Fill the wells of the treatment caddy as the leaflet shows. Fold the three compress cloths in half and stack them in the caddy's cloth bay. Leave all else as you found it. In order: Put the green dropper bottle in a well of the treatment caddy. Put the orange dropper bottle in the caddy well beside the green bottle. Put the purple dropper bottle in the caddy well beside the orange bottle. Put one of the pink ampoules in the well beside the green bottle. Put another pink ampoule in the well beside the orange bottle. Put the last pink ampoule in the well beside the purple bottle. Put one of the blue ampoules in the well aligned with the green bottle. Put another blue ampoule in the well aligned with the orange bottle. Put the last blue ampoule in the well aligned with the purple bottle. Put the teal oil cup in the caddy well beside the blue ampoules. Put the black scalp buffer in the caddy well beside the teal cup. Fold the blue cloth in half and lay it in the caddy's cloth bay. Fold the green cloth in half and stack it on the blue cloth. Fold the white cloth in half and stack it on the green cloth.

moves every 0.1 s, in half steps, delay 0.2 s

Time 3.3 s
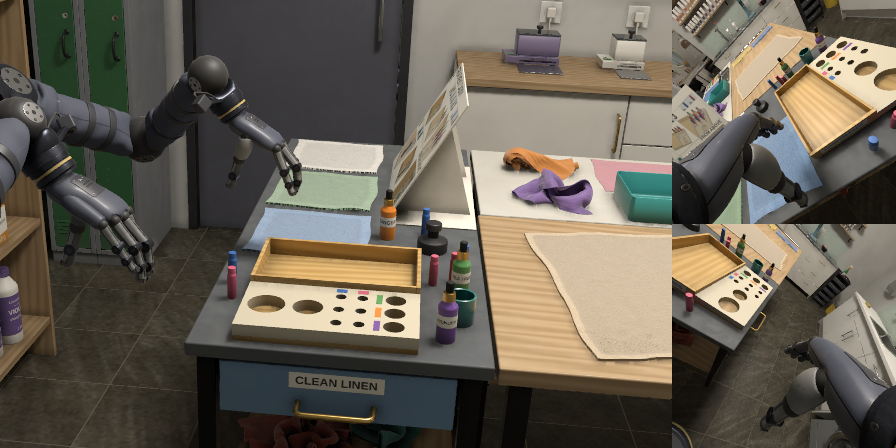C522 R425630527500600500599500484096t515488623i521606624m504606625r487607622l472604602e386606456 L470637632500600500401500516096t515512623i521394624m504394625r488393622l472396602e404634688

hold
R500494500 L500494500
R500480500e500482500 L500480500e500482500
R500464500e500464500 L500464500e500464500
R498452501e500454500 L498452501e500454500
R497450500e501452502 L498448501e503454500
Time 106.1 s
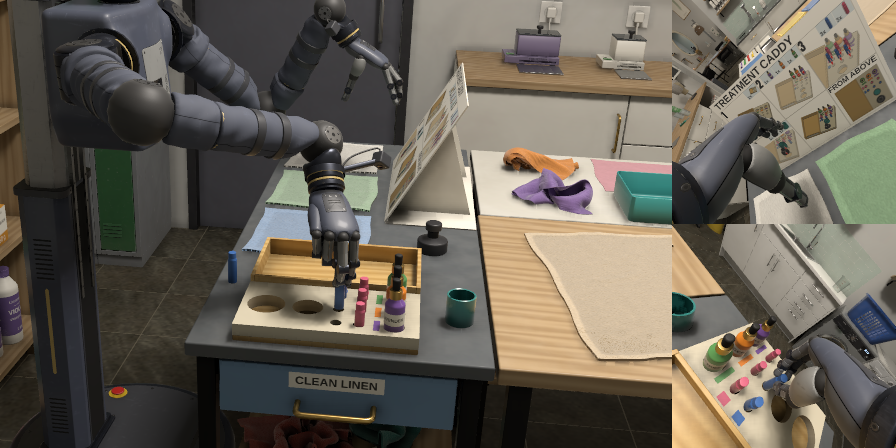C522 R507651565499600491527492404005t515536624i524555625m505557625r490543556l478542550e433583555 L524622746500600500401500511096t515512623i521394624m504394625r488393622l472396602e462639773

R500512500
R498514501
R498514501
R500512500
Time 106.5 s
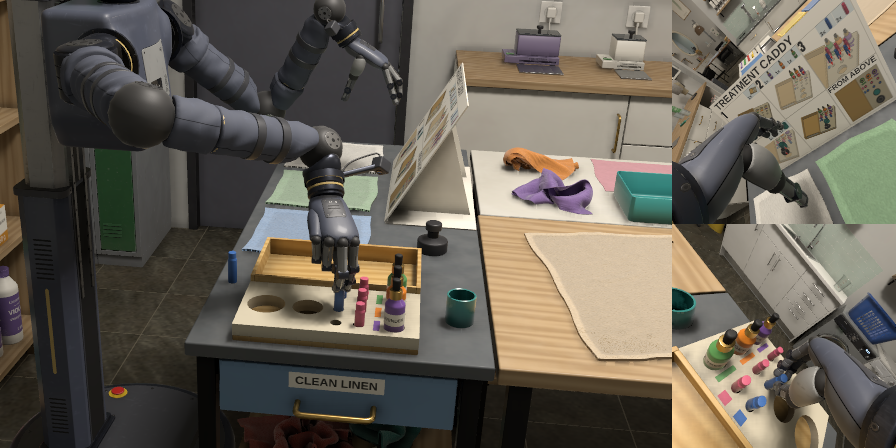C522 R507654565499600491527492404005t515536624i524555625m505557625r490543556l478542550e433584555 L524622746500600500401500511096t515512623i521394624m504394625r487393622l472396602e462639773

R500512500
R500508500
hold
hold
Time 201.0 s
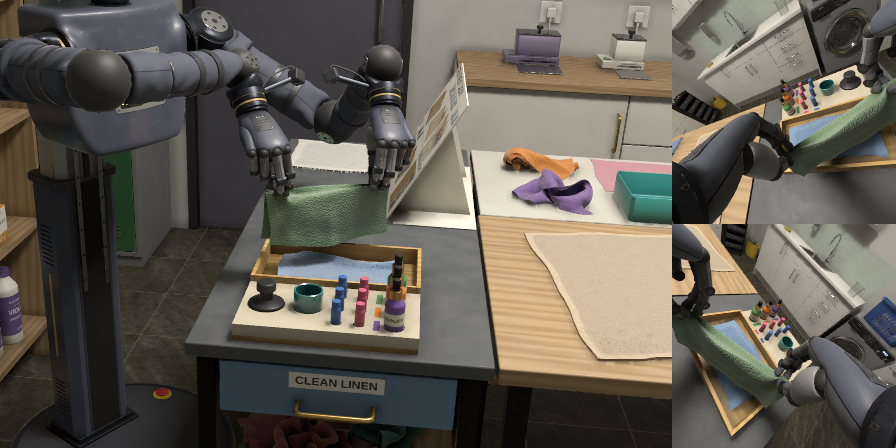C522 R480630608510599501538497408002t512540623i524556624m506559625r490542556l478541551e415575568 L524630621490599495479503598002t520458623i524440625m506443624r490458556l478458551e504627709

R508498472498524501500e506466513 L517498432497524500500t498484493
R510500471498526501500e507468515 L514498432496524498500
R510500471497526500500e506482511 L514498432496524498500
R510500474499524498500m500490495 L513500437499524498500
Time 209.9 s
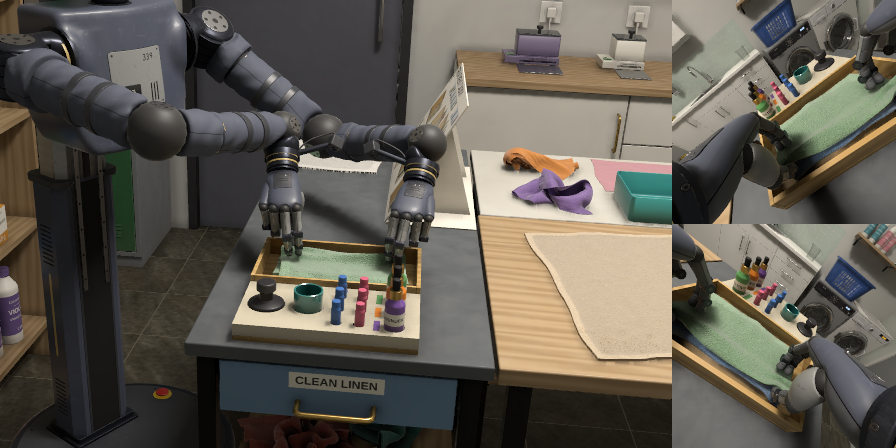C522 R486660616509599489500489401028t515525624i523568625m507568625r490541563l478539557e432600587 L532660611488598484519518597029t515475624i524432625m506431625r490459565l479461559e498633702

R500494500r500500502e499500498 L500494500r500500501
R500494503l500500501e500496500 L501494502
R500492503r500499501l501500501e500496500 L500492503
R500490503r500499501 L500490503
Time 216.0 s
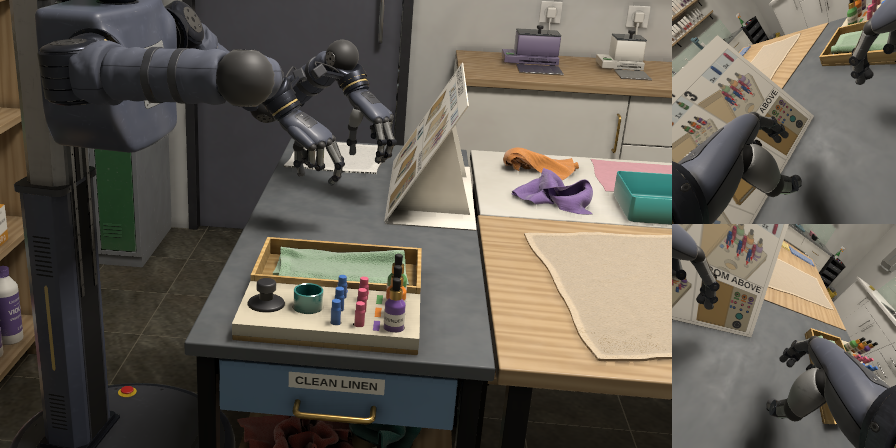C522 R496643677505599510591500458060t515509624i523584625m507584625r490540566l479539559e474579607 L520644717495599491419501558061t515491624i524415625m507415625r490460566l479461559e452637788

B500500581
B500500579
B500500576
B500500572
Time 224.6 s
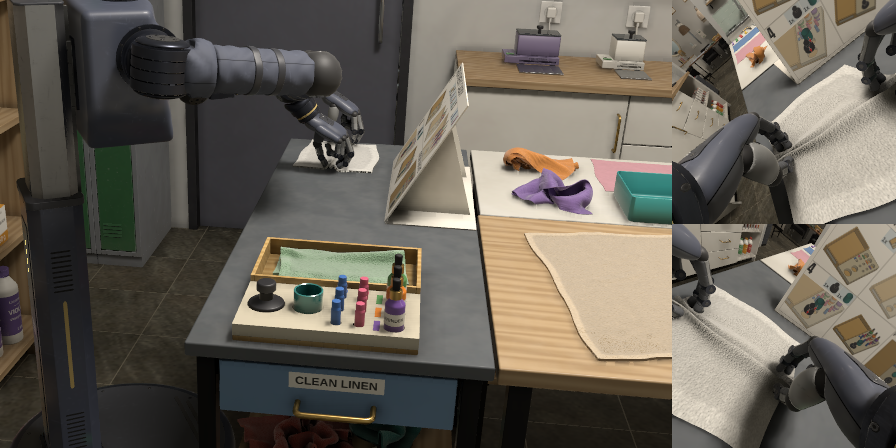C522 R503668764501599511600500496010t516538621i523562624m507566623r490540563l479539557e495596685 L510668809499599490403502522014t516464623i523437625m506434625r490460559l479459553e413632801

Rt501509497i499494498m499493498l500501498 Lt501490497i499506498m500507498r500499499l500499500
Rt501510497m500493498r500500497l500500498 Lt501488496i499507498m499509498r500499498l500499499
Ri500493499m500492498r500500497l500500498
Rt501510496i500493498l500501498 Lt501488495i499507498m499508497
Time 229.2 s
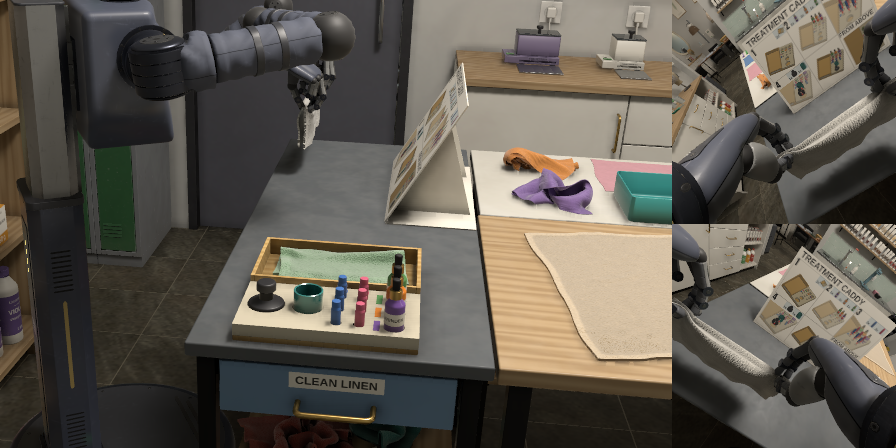C522 R484629747500599511600500500003t517540623i523558625m506560624r490543556l478542551e500573673 L489629793500599490402501517004t516459622i523440625m507441624r489457556l478458551e402628810

R474496478498498501500e499488496 L472496479
R480498482e499480493 L478496482
R486498486e498476494 L483500486
R488498489e496480498 L488498492500498500500
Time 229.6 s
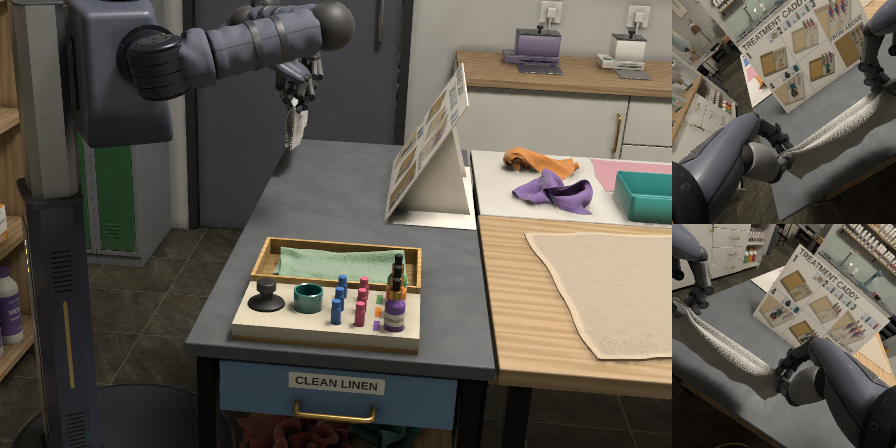C522 R479628742500599511600500502003t517540623i523558625m506560624r490543556l478542551e499569672 L483628788500600490401502516004t516459622i523440625m507441624r489457556l478458551e398629811

R492498494e497486500 L492498496
hold
R500500500500498500500
hold
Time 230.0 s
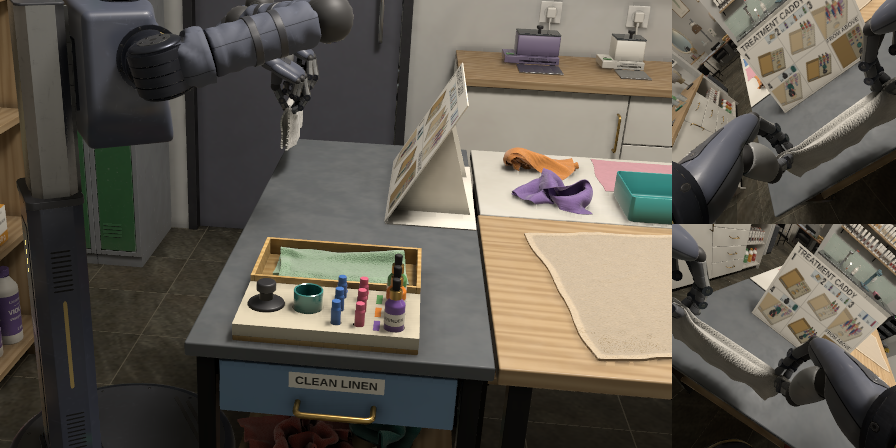C522 R477628741500599511600500502003t517540623i523558625m506560624r490543556l478542551e499566672 L481628787500600490401502515004t516459622i523440625m507441624r489457556l478458551e397630811

R502500499500500500500
hold
hold
hold
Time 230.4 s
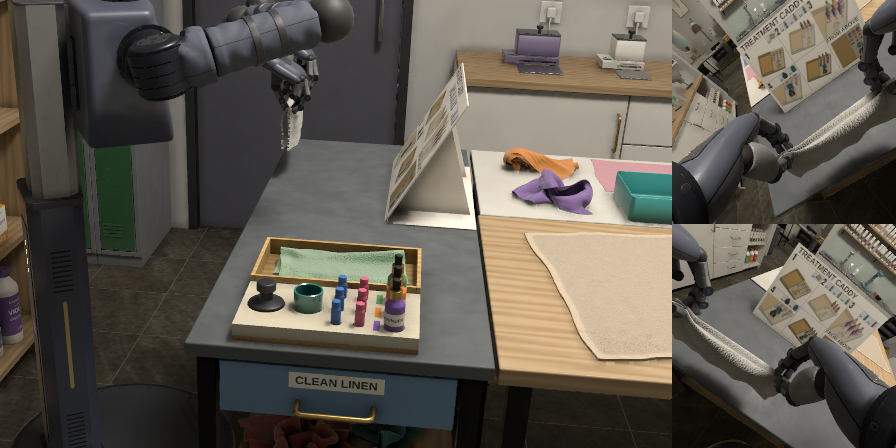C522 R477628741500599511600500503003t517540623i523558625m506560624r490543556l478542551e499566671 L481628787500600490401502516004t516459622i523440625m507441624r489457556l478458551e397630811

hold
R499500498
hold
hold
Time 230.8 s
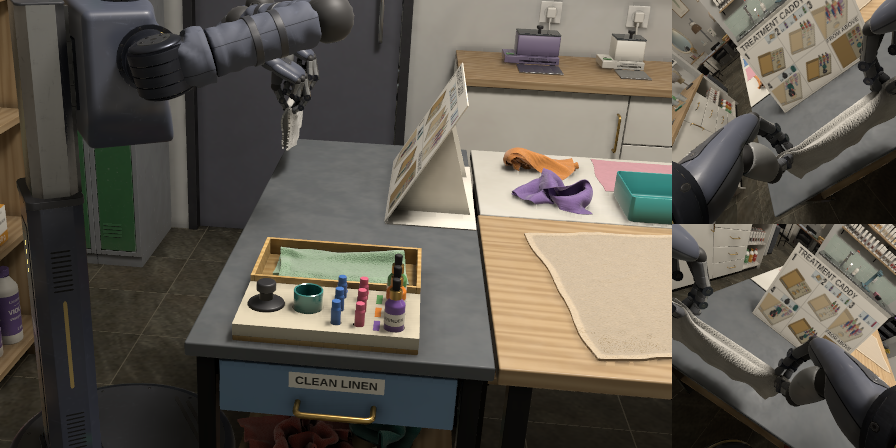C522 R477628741500599511600500503003t517540623i523558625m506560624r490543556l478542551e499566671 L481628787500600490401502516004t516459622i523440625m507441624r489457556l478458551e397630811

hold
hold
hold
hold
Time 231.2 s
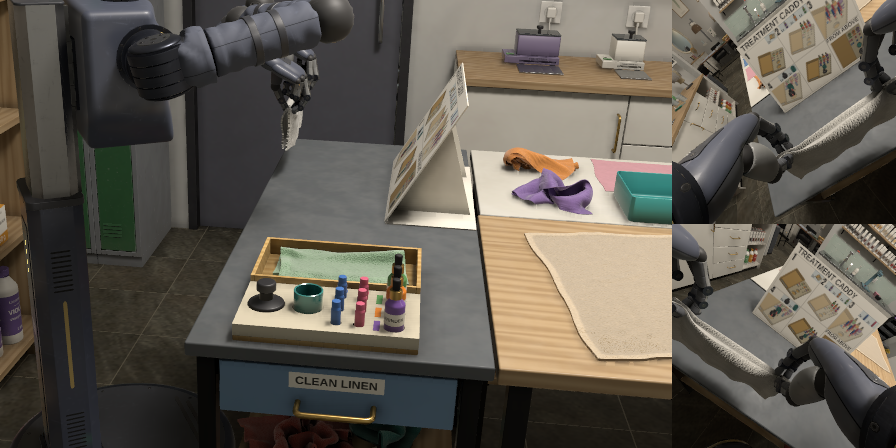C522 R477628741500599511600500503003t517540623i523558625m506560624r490543556l478542551e499566672 L481628787500600490401502516004t516459622i523440625m507441624r489457556l478458551e397630811

B500500495
B500500487
B500500477
L502500496 B500500468
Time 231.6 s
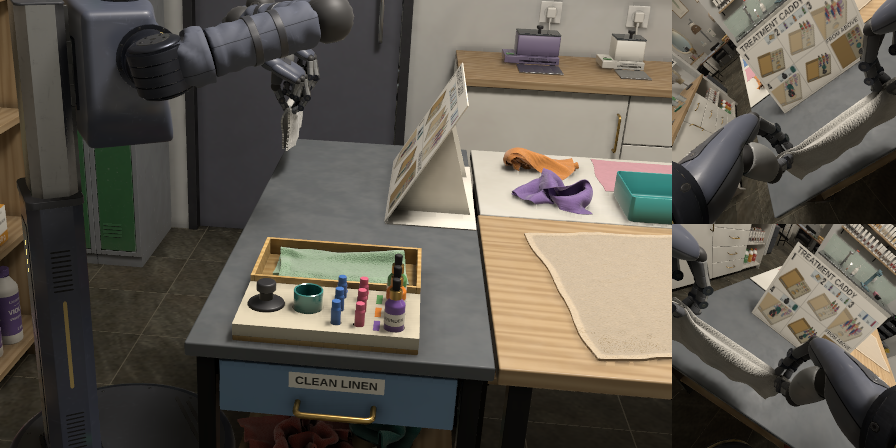C522 R478628740500599511600500501003t517540623i523558625m506560624r490543556l478542551e499566670 L482628786500599490401502517004t516459622i523440625m507441624r489457556l478458551e399630811

B500500460
R502500496 B500500452
L502498499 B500500445
Rm500491496 B500500438
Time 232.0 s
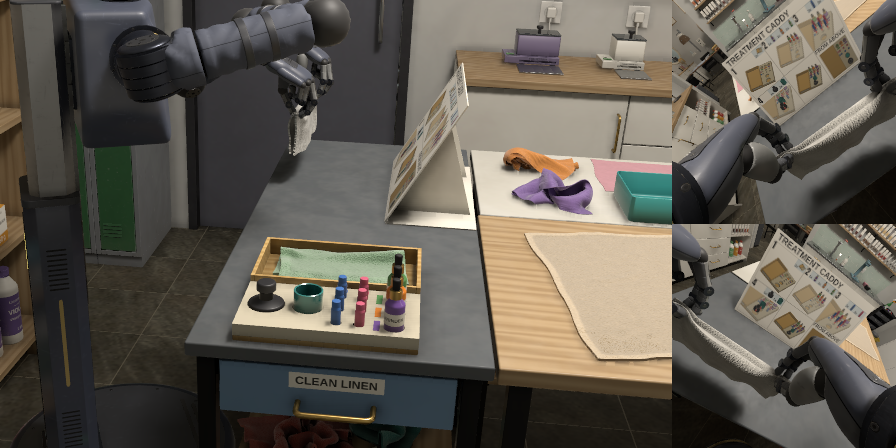C522 R484628728501599511599500490003t516540623i523558625m506560624r490543556l478542551e496566657 L493628774499599490404502528004t516459622i523440625m507441623r489457556l478458551e413630808

B500500432
B500500427
B500500424
B500500421
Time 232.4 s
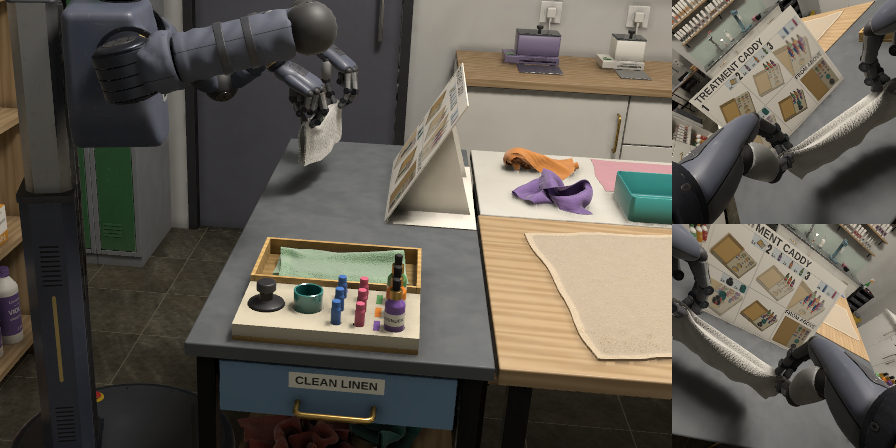C522 R490628708503599510596500470003t515540623i523558625m506560624r490543556l478542551e488566635 L509628750497599491411502547004t517459622i523440625m506442623r489457556l478458551e437630800

L499500498 B500500418
B500500416
B500500416
Rt503516493 L499498498 B500500418
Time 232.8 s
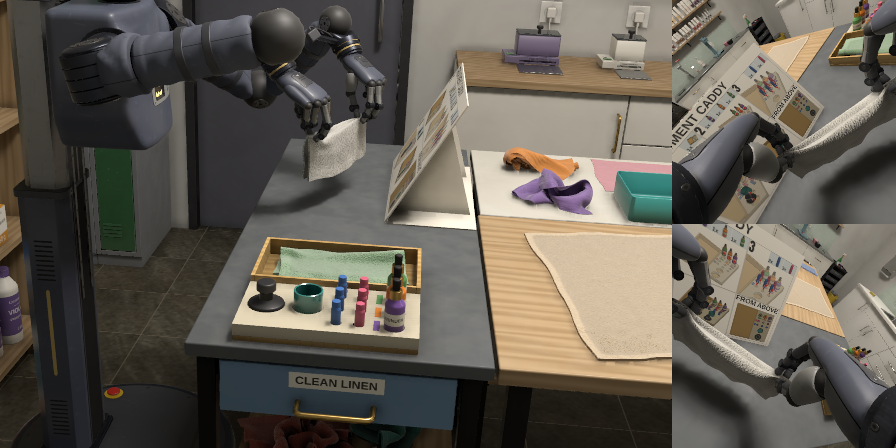C522 R492628682505599509586500448003t514540623i523558625m506560625r490543556l478542551e473566611 L520628718495600492425502566003t518459622i523440625m506442623r489457556l478458551e463630784

R499498498 B500500420
B500500422
B500500425
Rt504516494 B500500431
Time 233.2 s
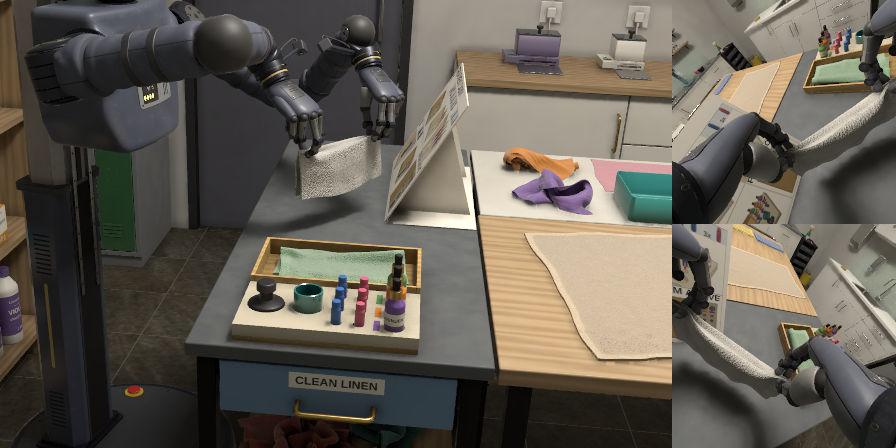C522 R488628655508599508571500429003t513541622i523557625m506560625r490543556l478542551e452566592 L524628684493600493443501582003t519459622i523440625m506443623r489457556l478458551e484630762

B500500437
R500500503 L500500503 B500500443
Ri499491497 B500500449
Rt505517494 B500500457
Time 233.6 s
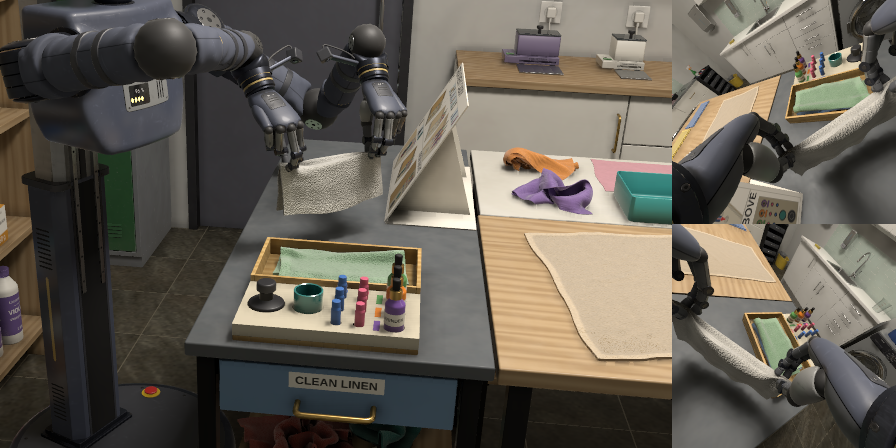C522 R480628636509599506556500417003t512541623i523557625m506560625r490543556l478542551e433566581 L521628657492600495460501592003t520459622i523440625m506443623r489457556l478458551e496630741

B500500466
Ri498491496 L501500502 B500500475
Rt505517493i498490496m499489495 B500500484
R503500503 L501500504 B500500492
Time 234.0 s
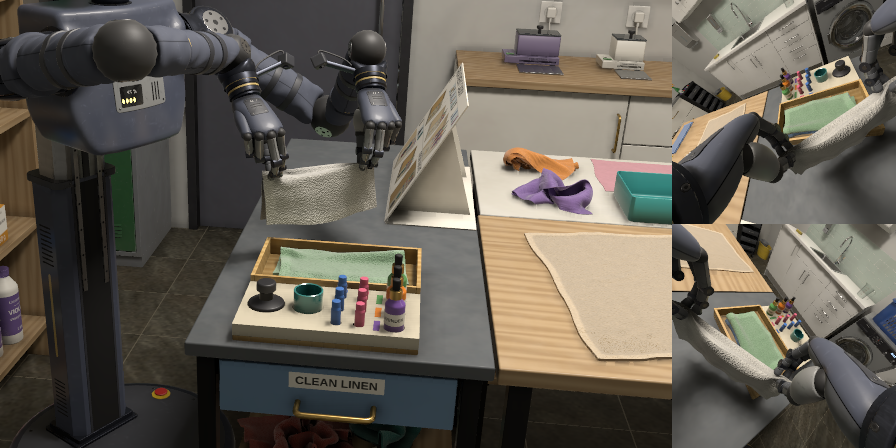C522 R474628626509599505547500412003t512541623i524557625m506561625r490543556l478542551e422566576 L517628643491600496470501595003t520459622i523440625m506443623r489457556l478458551e502630729

hold
hold
hold
L500498500
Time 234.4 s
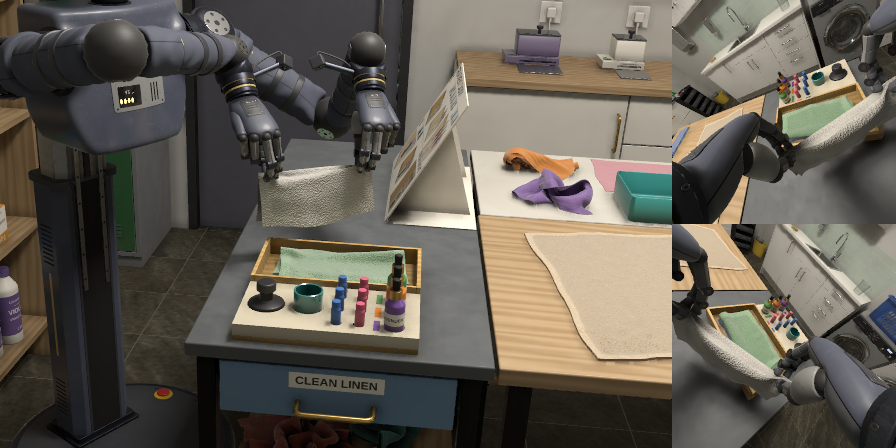C522 R474628625509599505545500411003t512541623i524556625m506561625r490543556l478542551e420566576 L517628642491600496472502596003t520459622i523440625m506443623r489457556l478458551e502630728

hold
hold
hold
hold
hold
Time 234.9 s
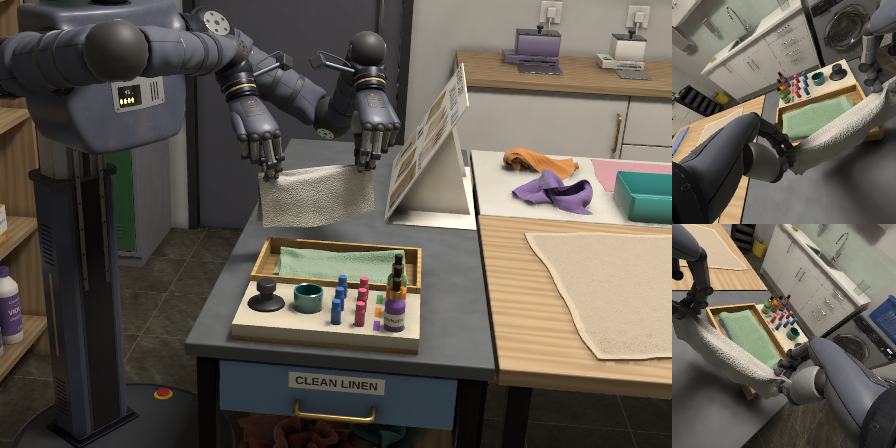C522 R474628625509599505545500411003t512541623i524556625m506561625r490543556l478542551e420566576 L517628642491600496472502596003t520459622i523440625m506443623r489457556l478458551e502630728

hold
hold
hold
R502500496500502500500 L502500493500502500500
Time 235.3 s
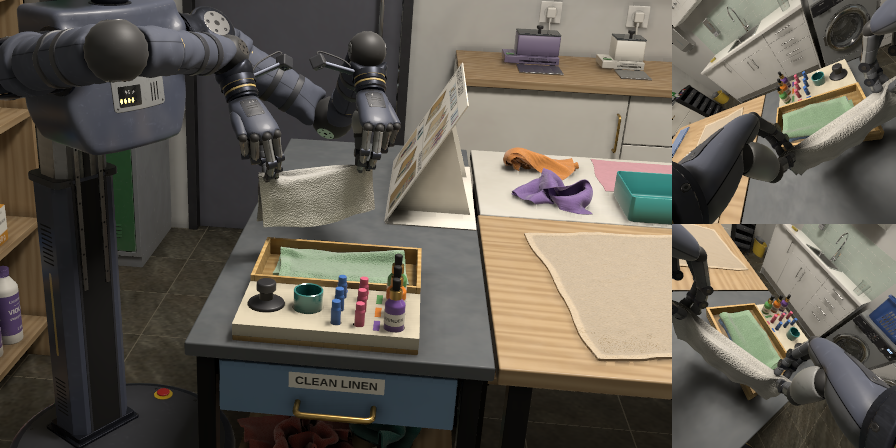C522 R474628625509599505545500411003t512541623i524556625m506561625r490543556l478542551e420566576 L517628642491600496472502596003t520459622i523440625m506443623r489457556l478458551e502630728

R502500490500504500500 L504500483500504500500
R503500482500506500500 L507500474500506500500
R505500478500510500500 L509500464499510498500
R507500474497512500500 L512500454497512500500
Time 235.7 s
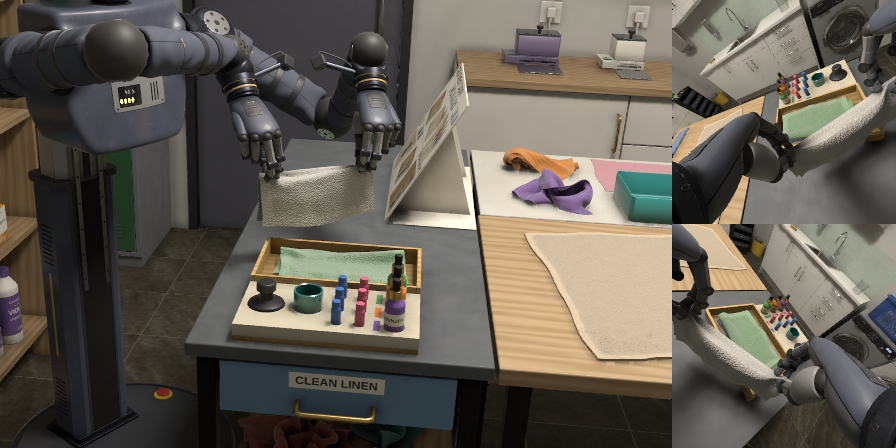C522 R474628624510599505544500410003t512541623i524556625m506561625r490543556l478542551e420566575 L518628640491600496473502596003t520459622i523440625m506443623r489457556l478458551e503629725

R509500470497514500500 L515498446497514500500
R512500461497516500500 L518498436499516498500
R513500456497518500500 L520498427499518498500
R515500452497520500500 L521500421497520500500
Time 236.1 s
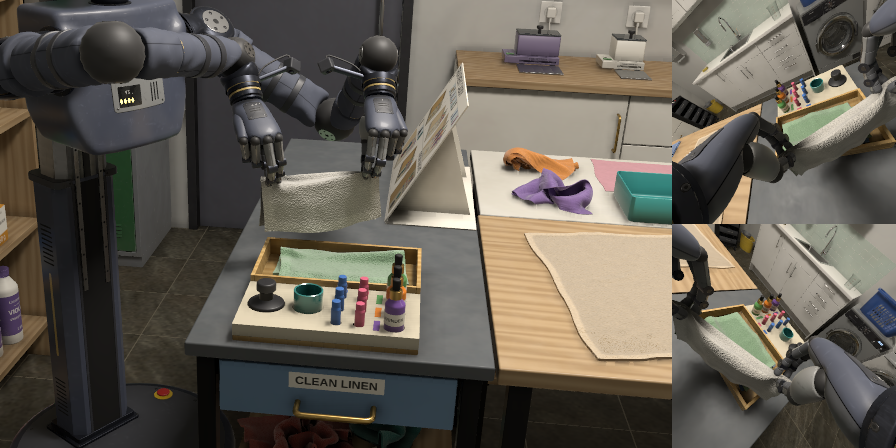C522 R476628618510599502535499406002t512541623i524556625m506561625r490543556l478542551e419567574 L521628629491599496483503598003t520459622i523440625m506443623r489457556l478458551e504627714

R516500450497520500500 L521500418497520500500
R517500452497520500500 L521498418496520498500
R517500452497522500500e497500497 L519498419496520498500
R517500455497520500500e500498500 L516498422496520498500
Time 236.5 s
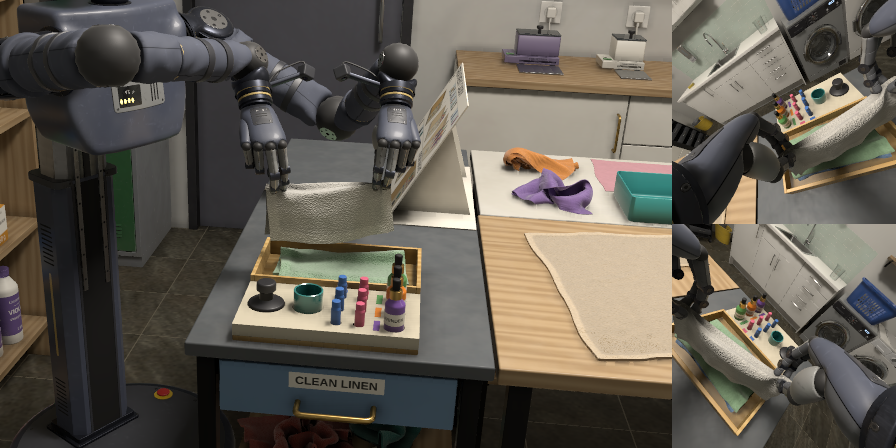C522 R479628607510600499521497402002t512541623i524556625m506561625r490543556l478542551e418568572 L525628612490599496497504600003t521459622i523440625m506444623r489457556l478458551e505621698

R515498459499518498500e501500502 L516498428497518500500
R511500470499518498500e503500503 L513500440497516500500
R509504477497516500500e507504505 L509502454496514498500t496486495
R508510481496510501500 L508508465496510498500
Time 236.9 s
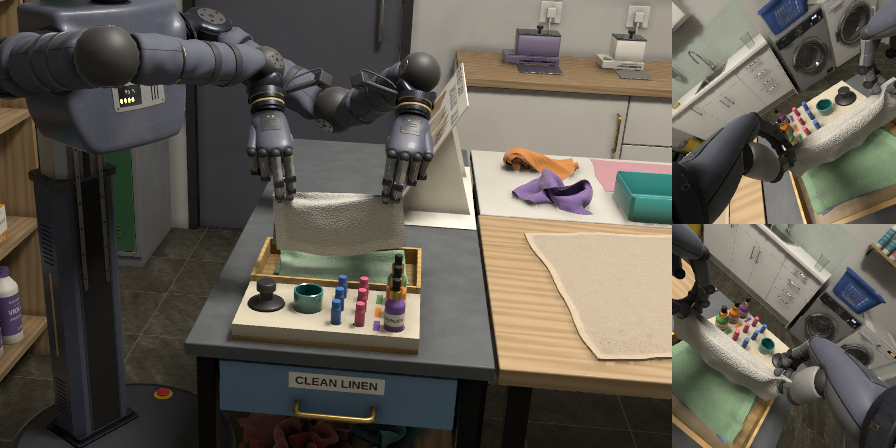C522 R483628598510599497507496400002t511541623i524556625m506561625r490543556l478542551e418568573 L529628596489599496512505599002t521459622i523440625m506444623r489457556l478458551e503611683

R505518481494504499500 L507516474496504498500i499510497
R502524483 L502524480t496486494m499505498
R500524487497500500500 L500524487496498498500
R499520493497500500500 L499520493496500501500t496485494
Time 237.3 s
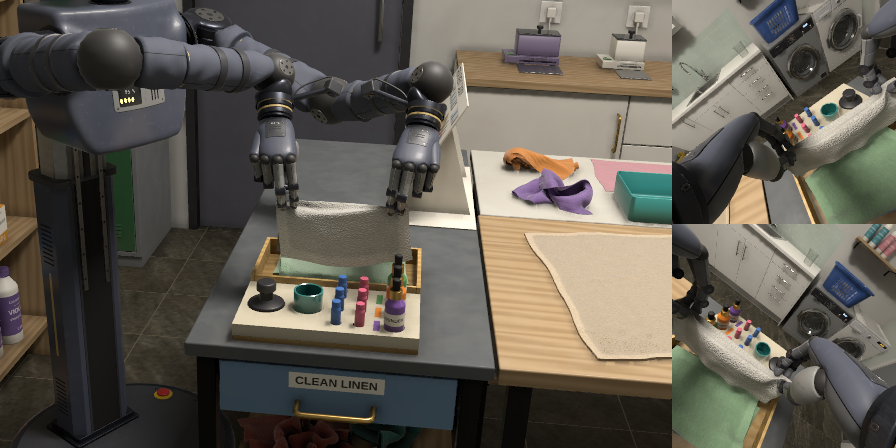C522 R485631593510599493501493400002t511541623i524555625m506561625r490543556l478542551e418570572 L530630589490599494518508598002t522459622i523440625m506444623r489457556l478458551e501608677

R500514497 L500514497496500501500i499511496m500505498
hold
hold
hold
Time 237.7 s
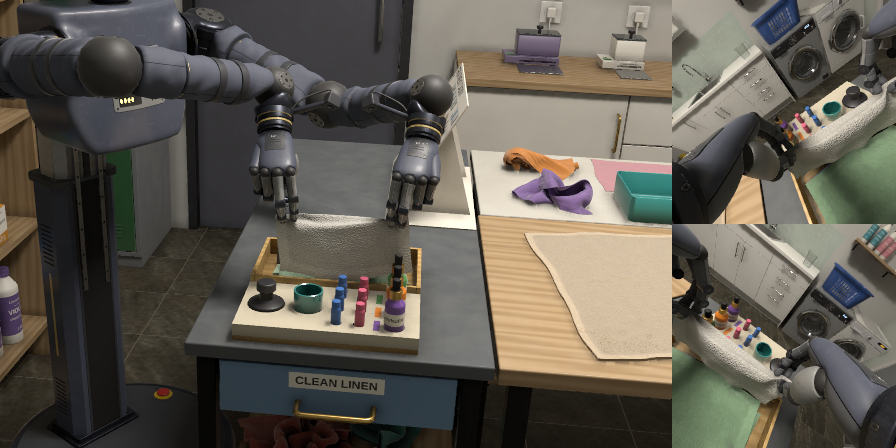C522 R485635592510599492501492400002t511541623i524555625m506561625r490543556l478542551e419572572 L530634587489599492517510598002t522458622i523440625m505444623r489457556l478458551e500610677

Lm500506498
hold
hold
Li498512496
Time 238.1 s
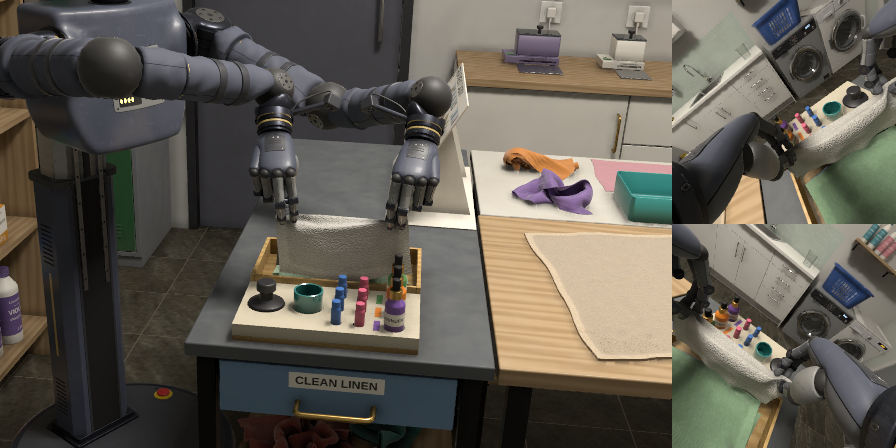C522 R485635592510599492501492400002t511541623i524555625m506561625r490543556l478542551e419572572 L530634587490599491517510598002t522459623i524440625m506444624r489457556l478458551e500610677

R500500500
hold
hold
hold
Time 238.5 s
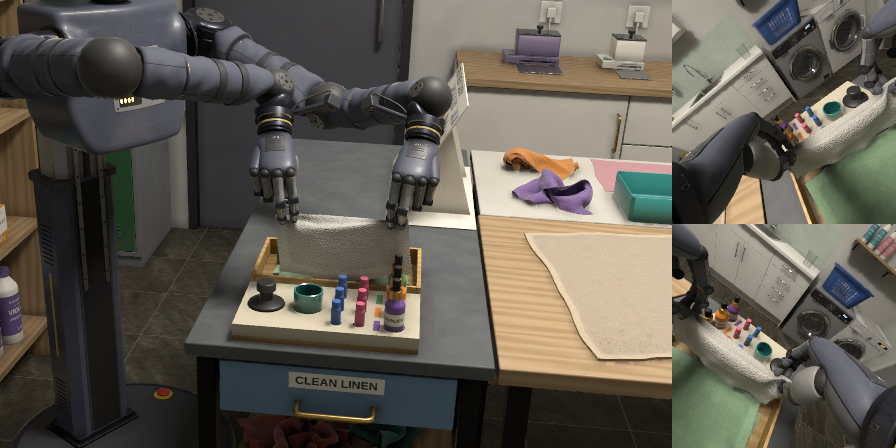C522 R485635592510599492501492400002t511541623i524555625m506561625r490543556l478542551e419572572 L530634587490599491517510598002t522459623i523440625m506444624r489457556l478458551e500610677

R500504500498500501500 L500504500497500500500
R500510500 L501510502493500501500
R500518503497500500500 L501518504488500502500
R501520504497500500500 L499522506486500501500
R500520510 L500522510486500501500
R500516516 L501518517490500500500t496484494m500506497
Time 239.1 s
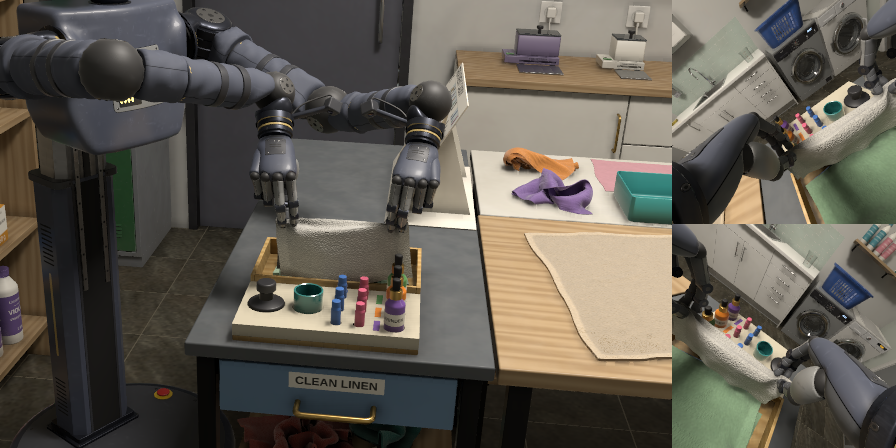C522 R485638592509599490501490400002t511541623i524555625m506561625r490543556l478542551e420573573 L530637587489598485517516597002t522459623i523440625m506444624r489457556l478458551e500615680

R501512520 L501514520494500502500
R501510523 L501510523
R502510524 L502510524498502501500
R502510524e513498515 L502510522t496484493i498513496
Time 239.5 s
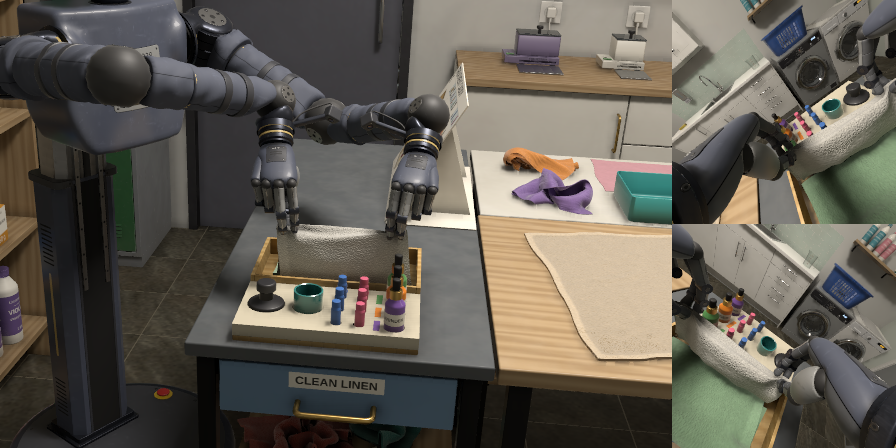C522 R485641595509599490501490401002t511541623i524555625m506561625r490543556l478542551e422576575 L531640590488597479517523596002t522458623i523439626m506444624r489457556l478458551e500621685

R502510522e511498514 L503510523499500498500
R502510522e513508513 L503512523
R502510524e514512514 L502510522m500507497
R501512523e513506515 L502512522
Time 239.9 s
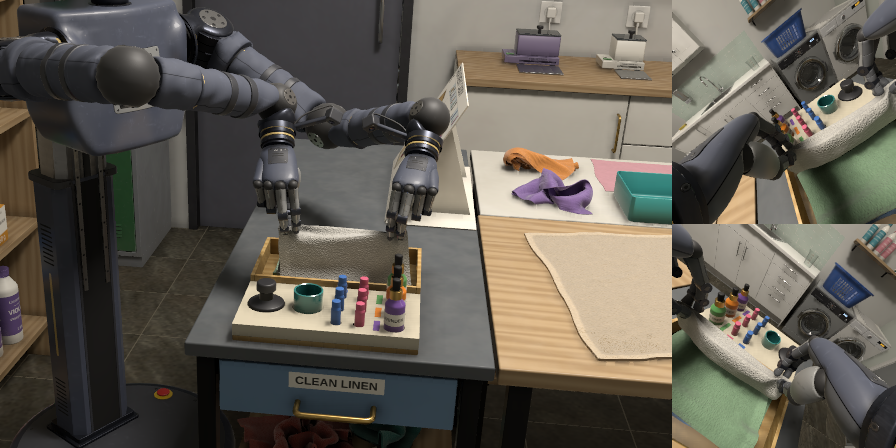C522 R485643600509599490501490401002t511541623i524555625m506561625r490543556l478542551e425576578 L531643595488597478517524596002t522458623i523440626m506444624r489457556l478458551e500625690

R501512520e510506512 L502514522
R502510522e511508514 L501512520
R501514520e511510514 L501514520
R501516520e511512514 L501516520501500502500
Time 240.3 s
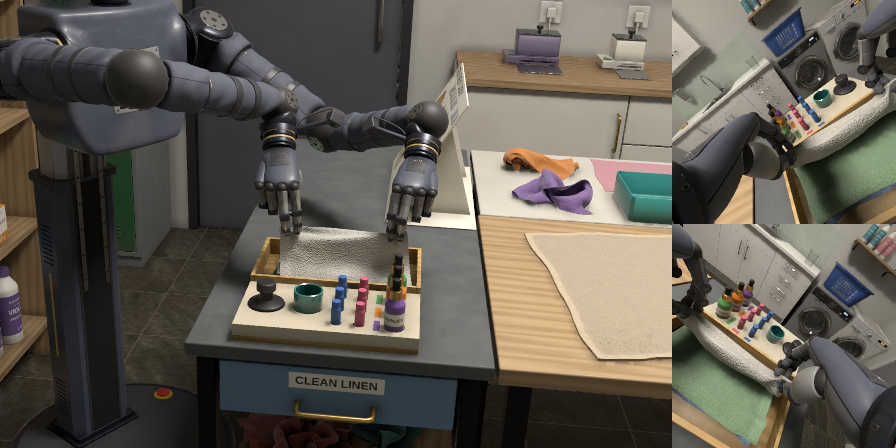C522 R486646605509599490501490401002t511541623i524555625m506561625r490543556l478542551e428578581 L532645600489597478517524596001t522458623i523440626m507444624r489457556l478458551e500628694

R501514520e511512514 L502514519
R501516520e511512514 L502516519
R502518519e509518511 L502516519502500499500
R501518517e509528508 L502516519
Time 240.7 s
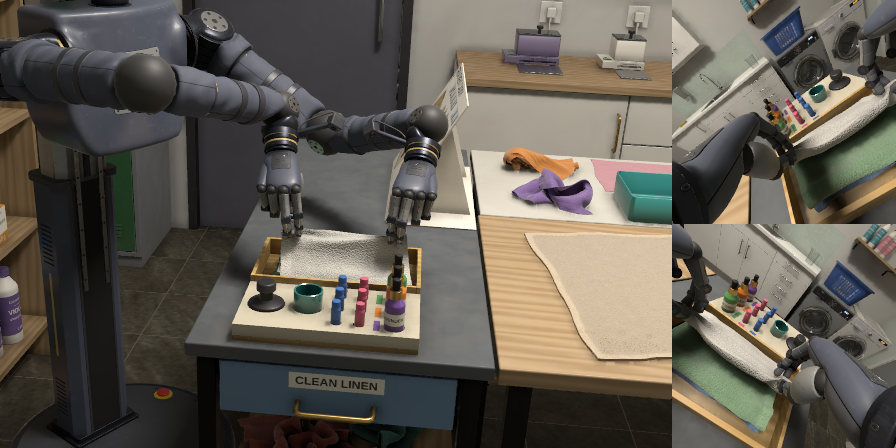C522 R486649609509599490501490401002t511541623i524555625m506561625r490543556l478542551e430581584 L532649604488597479517523596002t522458623i523440626m507444624r489457556l478458551e500630698

R501516517e506532508 L502520519503500500500e497506515
R501516517e506530511 L501518517i498513495e501508507
R500520518e506532511 L500522518503500500500e499514514
R503516516e504526507 L503514516502500499500
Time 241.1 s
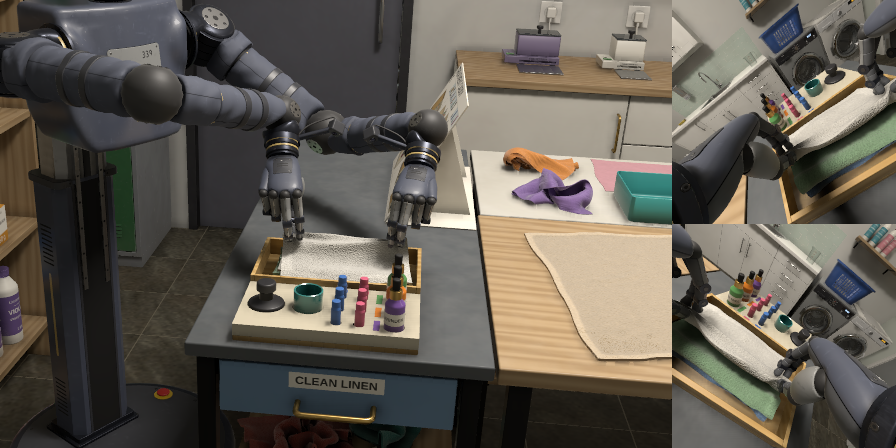C522 R487653613509599490501490401002t511541623i524555625m506561625r490543556l478542551e432587586 L533653608488597480517522596002t522458623i523440626m507444624r489457556l478458551e499632701

R500518516e504526507 L501518514503500500500
R499518514e503530510 L500516513503500500500
R500514510e502528509 L500512510504500499500
R501508507e501518504 L501508507
